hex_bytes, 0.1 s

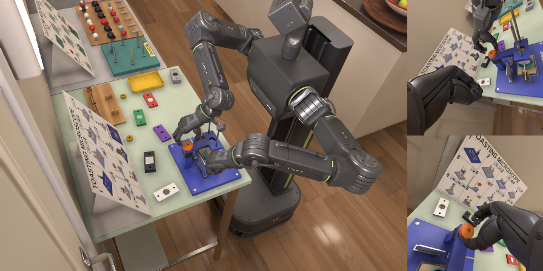R 4 886 720, 0 100 0, -98 0 -18, 40, tips 12 12 104, 20 66 105, 5 66 105, -9 33 54, -18 33 49. L 95 845 574, 0 100 0, 92 0 -39, 0, tips 12 -35 104, 20 -42 105, 5 -42 105, -8 -35 51, -18 -34 46. Base. Camera 1046, 5 76 64, 100 -6 0

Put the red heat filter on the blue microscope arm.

6F18367D27FF8037CD7F0800800800800800800800800800800800800800800800800800800800800800FFF800800800800800800800800800800800800800800800800800800
